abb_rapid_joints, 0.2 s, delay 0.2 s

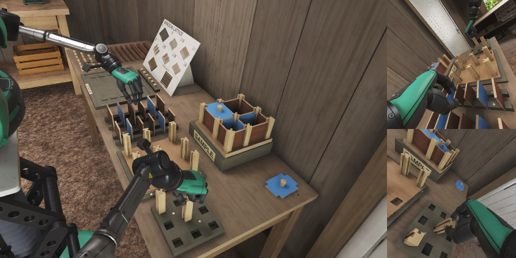R joints 29 70 -52 122 30 -58 59, 431 -253 105, 1 -1 -100, 100 1 1, 3, tips 16 34 123, 16 60 124, 7 44 67, -10 40 59, -21 40 54. L joints 33 75 -53 101 131 -37 -74, 447 244 139, 16 -31 -94, -46 82 -35, 18, tips 15 -30 124, 24 -63 125, 6 -64 125, -10 -40 66, -21 -39 60. Torso joints 363. Base. Camera 190 -638 703, 42 67 -61, 87 -48 6
T_ROB_R: MoveAbsJ [28.7,69.8,-52.4,122.3,29.5,-58.3,59.1], vmax, fine, tool0;
T_ROB_R: g_MoveTo 2.8;
T_ROB_R: Set_thumb [15.5,34.1,123.2];
T_ROB_R: Set_index [15.7,60.0,124.5];
T_ROB_R: Set_middle [6.5,43.8,67.0];
T_ROB_R: Set_ring [-9.5,40.2,59.3];
T_ROB_R: Set_little [-21.0,39.9,53.6];
T_ROB_L: MoveAbsJ [32.6,74.7,-52.6,100.8,130.8,-37.0,-74.0], vmax, fine, tool0;
T_ROB_L: g_MoveTo 18.2;
T_ROB_L: Set_thumb [15.3,-30.2,124.4];
T_ROB_L: Set_index [23.8,-63.3,125.3];
T_ROB_L: Set_middle [5.8,-63.5,125.5];
T_ROB_L: Set_ring [-10.2,-39.9,66.0];
T_ROB_L: Set_little [-21.3,-39.0,59.7];
Set_torso [362.8];
Set_base [0.0,0.0,0.0];

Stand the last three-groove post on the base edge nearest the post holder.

T_ROB_R: MoveAbsJ [30.6,63.7,-52.9,125.2,24.9,-67.1,60.7], vmax, fine, tool0;
T_ROB_R: g_MoveTo 0.0;
T_ROB_R: Set_thumb [20.5,71.1,103.4];
T_ROB_R: Set_index [23.0,24.5,103.9];
T_ROB_R: Set_middle [6.5,43.7,64.4];
T_ROB_R: Set_ring [-9.6,41.2,56.7];
T_ROB_R: Set_little [-21.0,40.6,51.6];
T_ROB_L: MoveAbsJ [32.6,74.7,-52.6,100.7,130.8,-37.1,-74.1], vmax, fine, tool0;
T_ROB_L: g_MoveTo 18.6;
T_ROB_L: Set_thumb [15.2,-30.4,124.4];
T_ROB_L: Set_index [23.8,-64.1,125.5];
T_ROB_L: Set_ring [-10.3,-40.0,65.8];
T_ROB_L: Set_little [-21.8,-38.6,60.5];
Set_base [-0.1,0.0,0.0];
